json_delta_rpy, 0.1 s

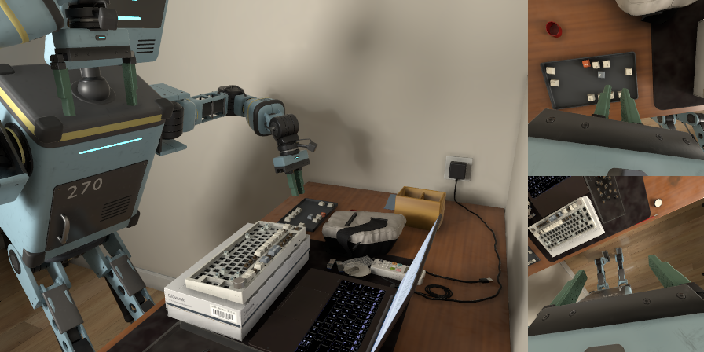R 400 -149 1216, 1 0 -100, 0 -100 0, 110. L 377 496 853, 26 -2 -97, -16 -99 -2, 18. Base. Camera 1073 -561 1319, -59 75 -31, 79 61 -2

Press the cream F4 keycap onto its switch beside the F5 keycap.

{"left": {"position": {"x": -7.7, "y": 15.7, "z": -11.4}, "rotation": {"roll": -0.2, "pitch": -0.5, "yaw": 4.3}}}
